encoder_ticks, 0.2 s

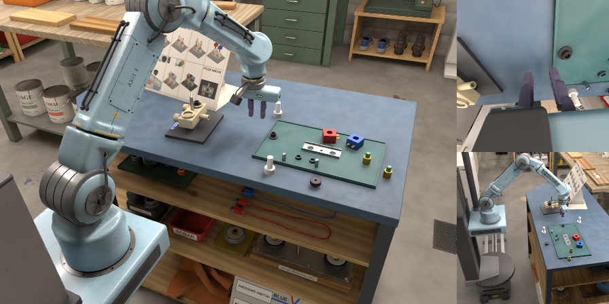R joints 7 40 -15 90 -5 61 -47, 594 -163 80, -1 0 -100, 7 -100 0, 25. Torso joints 462. Base. Camera -338 -541 675, 72 36 -59, 42 -90 -3
2131,2499,1879,3074,1992,2743,1518,25,462,0,0,2048

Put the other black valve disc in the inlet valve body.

2185,2531,1886,3044,1995,2737,1476,25,462,0,0,2048
